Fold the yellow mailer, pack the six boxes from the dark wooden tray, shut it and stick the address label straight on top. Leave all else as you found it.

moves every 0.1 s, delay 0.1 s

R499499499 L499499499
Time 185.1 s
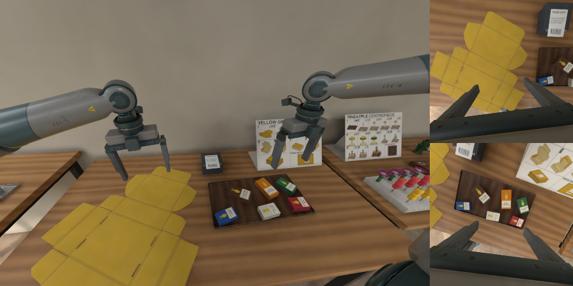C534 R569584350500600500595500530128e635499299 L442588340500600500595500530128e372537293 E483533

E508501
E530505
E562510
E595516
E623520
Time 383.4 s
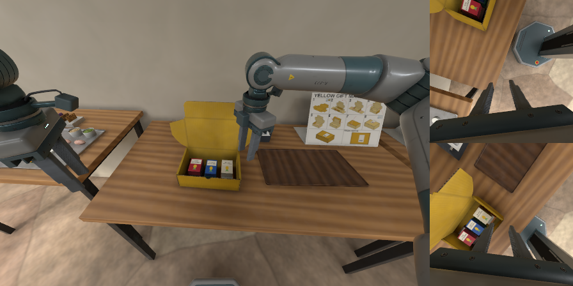C540 R528584341500600500542500409043e611521323 L413574307500600500542500409045e342525265 E500539

hold
R501499499
hold
B498501499
B490507495
B478515488
B466524482
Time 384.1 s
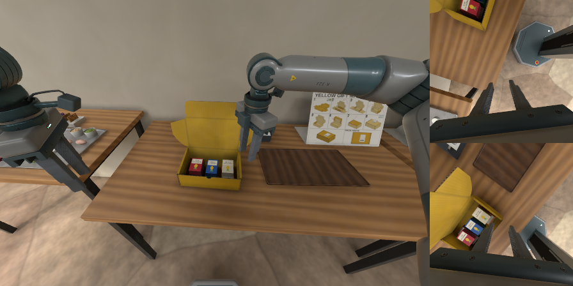C540 R528585341500600500542500409043e610520323 L414574307500600500541500409045e342525265 E500539

B459529479
B457530478
B462527480
B472520485
B485510491
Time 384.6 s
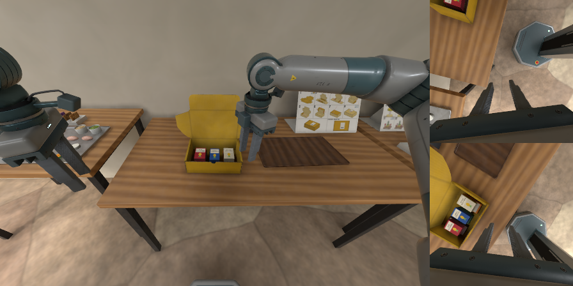C539 R529584342501600501542500409043e612521325 L414574308500600501541500409045e343526268 E500539

hold
hold
hold
hold
hold
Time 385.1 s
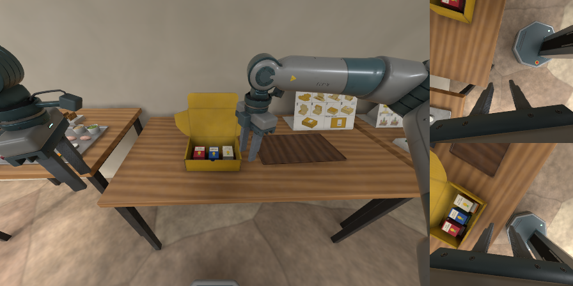C540 R528584341500600500542500409043e611521322 L414574307500600500541500409045e342525266 E500539

hold
hold
hold
hold
hold
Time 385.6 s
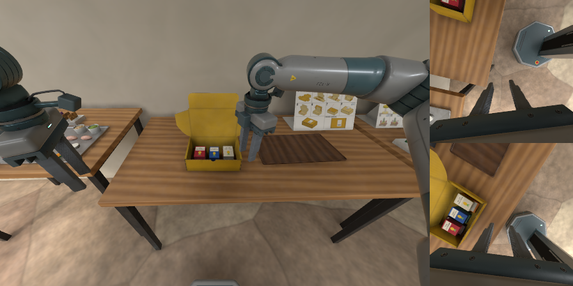C540 R528584341500600500542500409043e611521323 L414574307500600500541500409045e342525266 E500539

R502498501500501501500 L502499502
R509494517500504503500 L508500521501503496500
R517489535499508507500 L515501543503506491500
R524486549499511509500 L521503560504509488500
R527484555499512510500 L524503568504510486500e511502528
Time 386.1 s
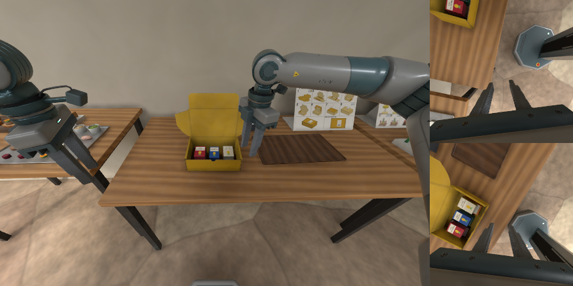C540 R531582348496600500537501407043e613522322 L416575315505600501538499408045e343526269 E500539

R528483557500513510500 L524503570505510486500e513501530
R528482557500513511500 L524503570505510486500e514503532
R528482558500514511500 L523503571506510486500e516504534
R528483558500514511500 L524503571506510485500e518506536
R526484559500513510500 L524503572506510485500e520506537
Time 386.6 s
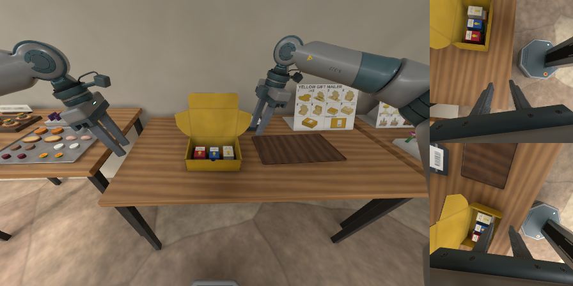C540 R542576370482598499520503402043e619526319 L425576342525597503524497403045e348526281 E500539

R524485560500512510500 L524503572506510485500
R517488562501510508500 L524503572506510485500
R509492563501509506500 L524503572506510485500
R499498564 L524503571506510486500
R491503561501503502500 L524503571505509486500e539514548
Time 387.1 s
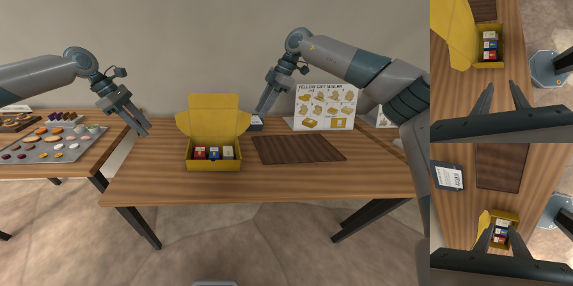C540 R549571395470595502505503400043e614528322 L434578371544590504510500400045e356530296 E500539

R490504544 L523504571505508488500
L523505571504506490500
L524506571
R500499501 L523506567e568510551
L518505548502500499500e554506538
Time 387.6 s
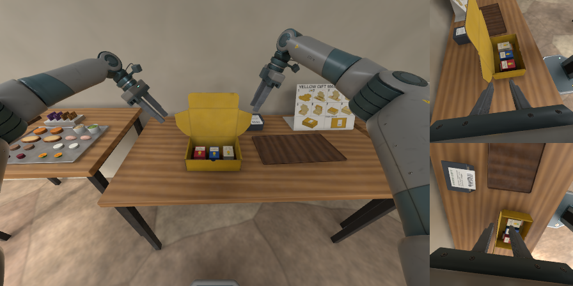C540 R546572408469595503503504400043e600528330 L443580399557582502500503400045e374535315 E500539

L510503527e534502523
hold
hold
L501498500501500500500
hold
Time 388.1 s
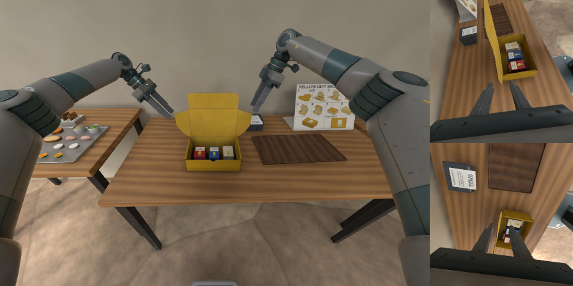C540 R546572409469595503503504400043e600528330 L446581409557582503500504400045e387536324 E500539

hold
R498506505498494500500 L510513500497499500492
R494513509496489500493 L518526500495498500500
R490523509495487500500 L525535500495498500493
R489530506496490499493 L524535500
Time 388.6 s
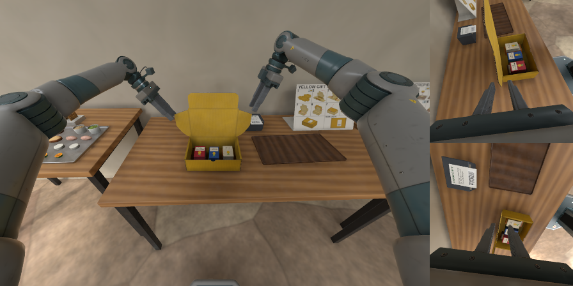C540 R545574411469595499510502401036e595529332 L449586409557582501501501400030e389538326 E500539

R488532501498494499500 L518525499498499500497
R490531497499497499497
R493522496500499500500
hold
hold
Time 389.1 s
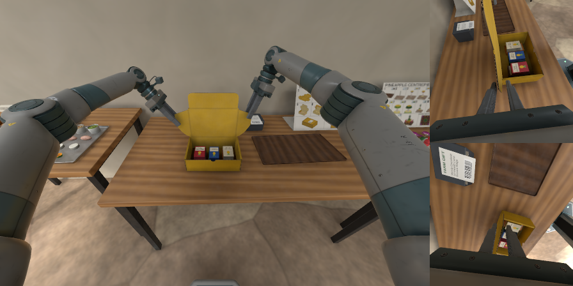C540 R541586412470595493517499401026e587535335 L455594409557582500502499400027e391543327 E500539

R500501498501500500493 L501499498501500500493
hold
R501499498500500500493 L500499498500500500493
L500498499500500500500
R500499498500500500496 L500499499500500500495
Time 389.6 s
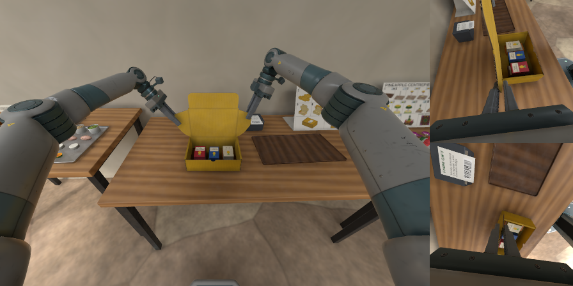C540 R541587412470595494517499401012e588536335 L455594409557582500502499400013e391543327 E500539

hold
R500499498500500500497 L501499498500500500497
hold
hold
hold
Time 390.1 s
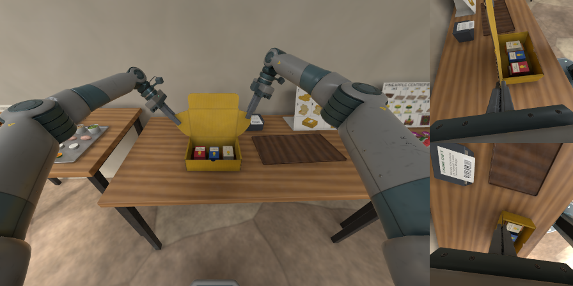C540 R541587412470595494517499401002e588536335 L455594409557582500502499400002e391543327 E500539

R500499498500500500497
L500498498500500500504
hold
R500499497500500500504
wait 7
R500499497 L501497499
hold
hold
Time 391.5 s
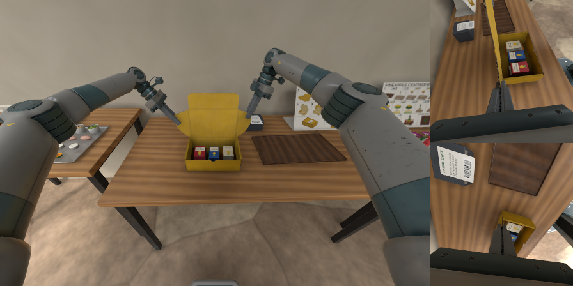C540 R541587411470595494517499401002e588536335 L455594409557582500502499400002e391543327 E500539

L501497498
Le505498502
R499499497
hold
R500499496500501500500 L501498498500499500500
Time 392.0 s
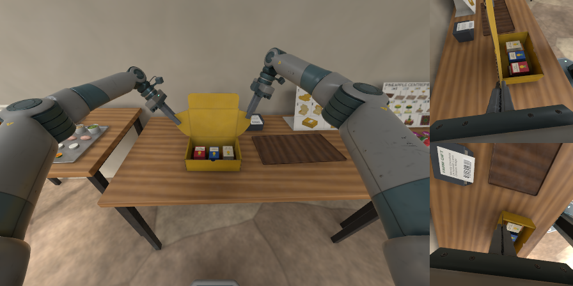C540 R541587411469595494517499401002e588536335 L455594409557582500502499400002e391542327 E500539

R500499494500507500500 L501498495500493500500
R500499490500515500500 L501498491500487500500
R500499487500521500500e529499491 L502498488500481500500
R499498486500524500500e530497489 L502498486500479500500
R499498486500525500500 L503498487500479500500
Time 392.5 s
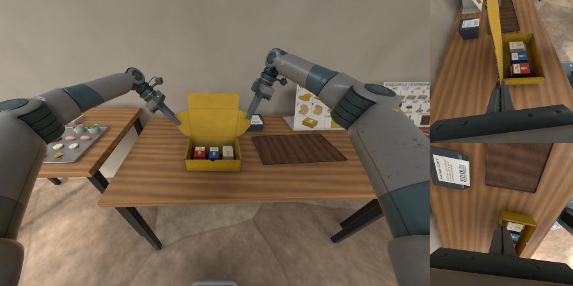C540 R541587409469595498504499400002e595536332 L455594408556582507513500401002e385541323 E500539

R498499487500525500500 L504498487500479499500
R498499488500525500500 L505498488500478500500e483488486
R497499489500525500500 L506498488499478500500e487484487
R497499489500525500500 L507497489500478499500e490483489
R496499489500525500500 L507498489500479499500e493484491
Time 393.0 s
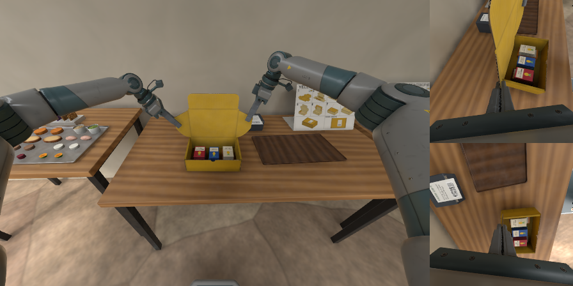C540 R540587405471595510466500406002e608533327 L456594403550582526545500411002e373535314 E500539

R495499489500525500500 L508498489500479499500e497483494
R495499490500525500500 L508498489500479499500e500483496
R494499491500525500500 L509498490499479499500e504480498
R494498491500525500500 L509498491499479499500e508480501
R493498492500525500500 L510498491499479500500e511480503
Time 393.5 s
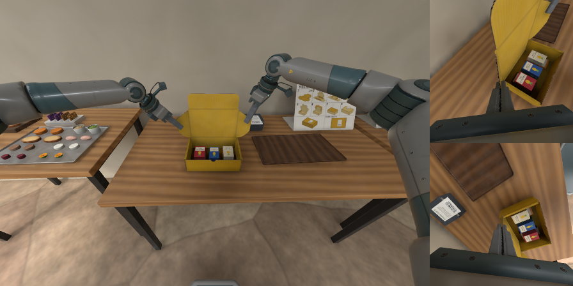C540 R539587402476595519439500421002e611531325 L458594400542582539568501427002e372529311 E500539

R493499492500525500500 L510498492500479500500
R492499493500525500500 L510498492500479500500
R492499493500525500500 L510498493500479500500
R491499494500525500500 L510498494500479500500
R491499494500524500500e486488504 L511498495500479500500
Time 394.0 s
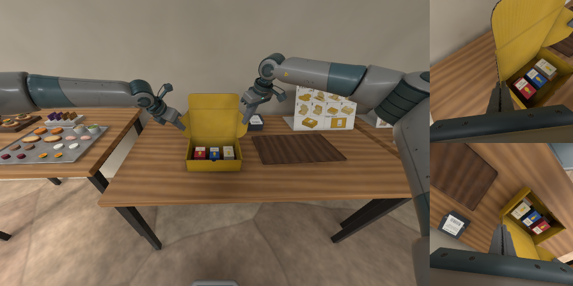C540 R536587399484595526415500447002e610527324 L461594397528582550587501450002e376521313 E500539

R491499495501524500500 L511498496500479500500
R491499495501524500500 L511498495500479500500
R490500494503524501500 L511500494502479499500e527493515
R491501492506523501500 L511502492505479499500e527495515
R491503489510521501500 L511504490509480499500
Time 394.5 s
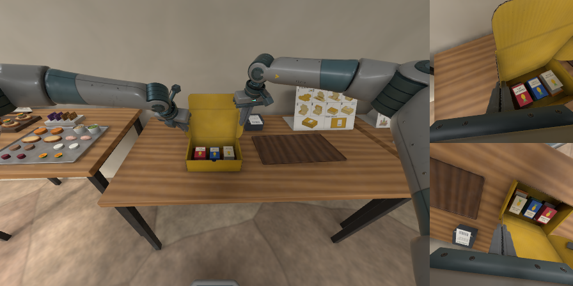C540 R532587397493595531402500478002e605522325 L465594395512581557598501478002e385517318 E500539

R492505486514520501500 L511506489513482499500
R494508483517516502500 L509508488516485498500
R495510482520513502500 L507511487519488498500
R497513480522507501500 L505513486522493498500e514528516
R498515479524504501500 L503515486523496498500e511533515
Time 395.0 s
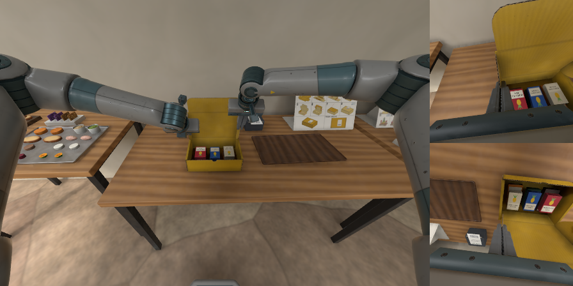C540 R529590392502587549400499504002e605520325 L469597392498569572600500503002e393519324 E500539

R499517479524501500500 L501517486524499499500e511538515
R499518479523500500500 L501518486523500499500e513543515
R499519482522499499500 L500519488523501500500e512545514
R499518484520498499518 L500518489521502500500e513543512
R499513488514498499500 L500513491515502500500e509531508
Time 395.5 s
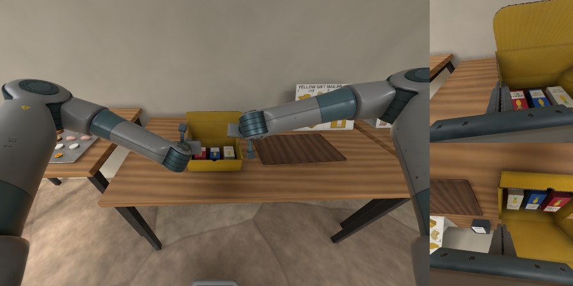C540 R529597385503566575400497506002e607527326 L469603387496541591600497506002e398534330 E500539

R499507493507499499500 L500508494e504520503
hold
hold
hold
R500496496
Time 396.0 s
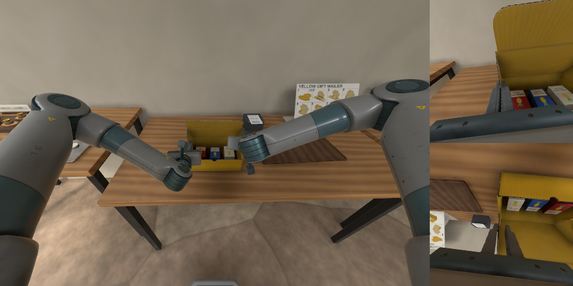C540 R529599382502556583400497505020e606531328 L469606385497528596600497504002e401541332 E500539

R501486480e501489498
R504474464e505478494
R508468459496496497500
R514470466491493493500
R518473478487490490500
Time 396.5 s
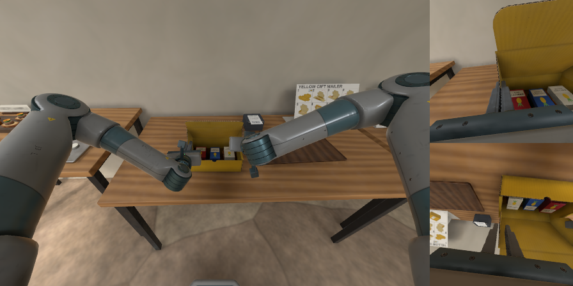C540 R530594374501556582400497504020e608527326 L469606385498528596600497503002e401542332 E500539

R519478488485489489500
R513484493488491492500
R507491496
hold
R501498499499499499500
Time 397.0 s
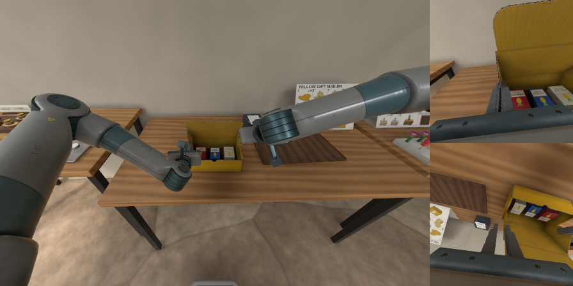C540 R536586368499569573401509491020e617515317 L469606385498528596600497503002e400542332 E500539

hold
R500499499
R501498499499499499500
R506494498495496496500
R511488498490492492500
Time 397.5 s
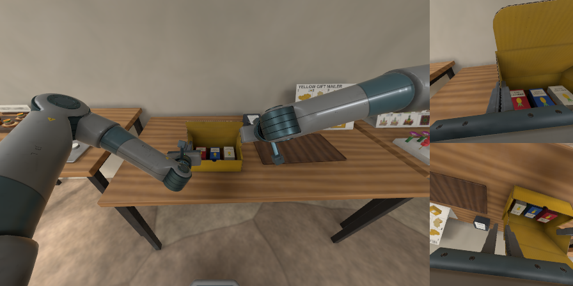C540 R536586368499570571401510489020e618514315 L469606385498528596600497503002e401542332 E500539

R514484498487488490500e514477479
R514481500485486489505e514477479
R512481502485484490500e510482482
R509481505485483490504e506487488
R506482508485482491500e502491493
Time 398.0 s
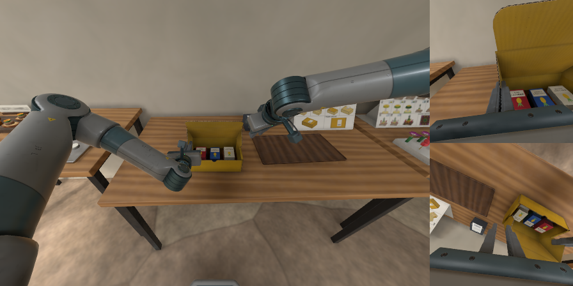C540 R541580369499582558407519470029e622507309 L469606385498528596600497504002e400542332 E500539

R504482511486481492504e498493498
R502483512486480493500e495496502
R502483513487480493505e491497506
R501484514487479493500e487498509
R500484514487479493504
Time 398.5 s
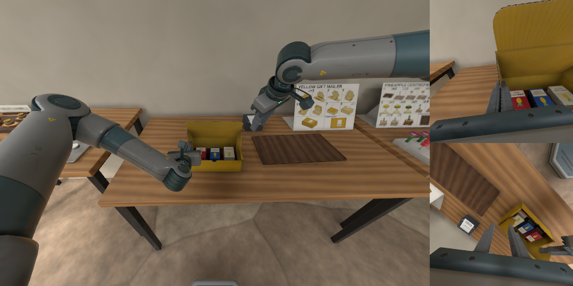C540 R543573374495592538422520441038e621504308 L469606385498528596600497504002e400542332 E500539

R499484514487480493500
R498484514487480493505 L499501499499500500500
R496485514487480493500
R493486514488479493505
R487487514489479493500
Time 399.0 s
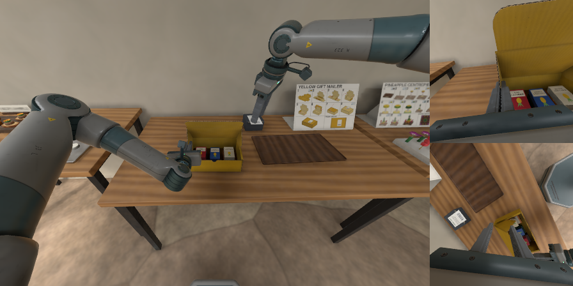C540 R543568380496598521441514420052e614504313 L469606385497528596600497504002e401542332 E500539

R480489513490478494506
R465493513491478495500
R451497512493478496506
R438501512494478497500
R431503511495478498506
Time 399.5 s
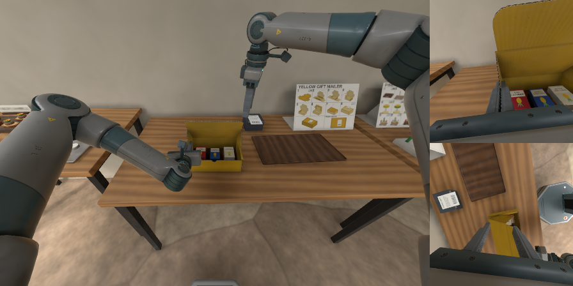C540 R531565385499600507469506405064e597504322 L469606385497528596600497504002e401542332 E500539

R428504511496478499500e423510523
R430505509497479499500
R444509500498484500500
R461515489499489500500
R480519480
